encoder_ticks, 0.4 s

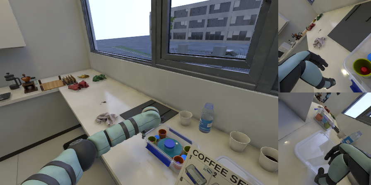R joints 29 53 -22 82 103 -61 -30, 538 -312 793, 9 11 -99, 65 75 14, 15, tips 14 20 90, 14 58 91, 5 37 62. L joints 68 34 -48 64 67 -121 137, 648 259 882, 2 1 -100, -46 -89 -2, 34, tips 13 -16 105, 18 -63 106, 3 -62 105. Torso joints 236. Base. Camera 154 35 1393, 83 36 -43, 38 -92 -5
2376,2647,1801,2978,3221,1358,1710,15,14,20,90,14,58,91,5,37,62,2821,2431,1507,2778,2805,677,3602,34,13,-16,105,18,-63,106,3,-62,105,236,0,0,2048

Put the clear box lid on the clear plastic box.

2376,2605,1799,2912,3223,1368,1638,15,14,21,90,14,59,91,5,36,62,2821,2431,1507,2778,2805,677,3603,34,13,-16,105,18,-63,106,3,-62,105,236,0,0,2048
